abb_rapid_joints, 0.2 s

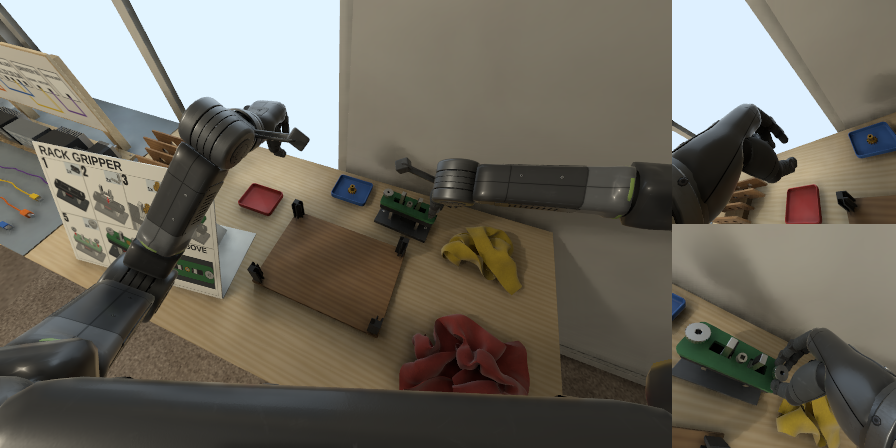R joints 86 46 -109 110 42 -80 108, 480 -232 99, -1 0 -100, 85 -52 0, 18, tips 16 29 125, 24 62 126, 6 62 126, -10 41 58, -21 40 53. L joints 39 23 -29 120 15 -88 33, 522 130 257, 35 -7 -93, -93 11 -36, 13, tips 15 -27 124, 15 -66 125, 6 -44 74, -10 -40 66, -21 -39 60. Torso joints 343. Base. Head 2 55. Camera 69 2 623, 56 2 -83, 4 -100 0
T_ROB_R: MoveAbsJ [86.1,45.5,-108.7,110.4,41.9,-80.0,108.4], vmax, fine, tool0;
T_ROB_R: g_MoveTo 18.3;
T_ROB_R: Set_thumb [15.6,28.9,124.5];
T_ROB_R: Set_index [23.9,62.1,125.5];
T_ROB_R: Set_middle [6.5,62.3,125.5];
T_ROB_R: Set_ring [-9.7,41.1,58.4];
T_ROB_R: Set_little [-21.1,39.9,52.7];
T_ROB_L: MoveAbsJ [39.4,23.5,-29.1,120.5,15.4,-88.0,33.2], vmax, fine, tool0;
T_ROB_L: g_MoveTo 13.2;
T_ROB_L: Set_thumb [14.6,-26.7,124.5];
T_ROB_L: Set_index [15.0,-66.1,125.2];
T_ROB_L: Set_middle [6.2,-43.8,74.2];
T_ROB_L: Set_ring [-9.9,-40.2,65.9];
T_ROB_L: Set_little [-21.3,-38.9,59.7];
Set_torso [343.1];
Set_base [0.0,0.0,0.0];
Set_head [2.1,55.1];

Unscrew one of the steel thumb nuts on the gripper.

T_ROB_R: MoveAbsJ [88.9,53.5,-112.9,112.6,39.0,-57.9,84.0], vmax, fine, tool0;
T_ROB_R: g_MoveTo 3.1;
T_ROB_R: Set_thumb [15.6,38.8,121.6];
T_ROB_R: Set_index [23.0,56.9,124.0];
T_ROB_R: Set_middle [5.8,57.3,123.6];
T_ROB_R: Set_ring [-9.8,41.5,57.4];
T_ROB_R: Set_little [-21.1,40.9,52.0];
T_ROB_L: MoveAbsJ [39.3,23.5,-29.1,120.4,15.3,-87.8,33.2], vmax, fine, tool0;
T_ROB_L: Set_thumb [14.6,-26.8,124.5];
T_ROB_L: Set_index [14.6,-66.6,125.2];
T_ROB_L: Set_middle [6.0,-43.9,73.3];
T_ROB_L: Set_little [-21.0,-38.9,59.8];
Set_torso [344.0];
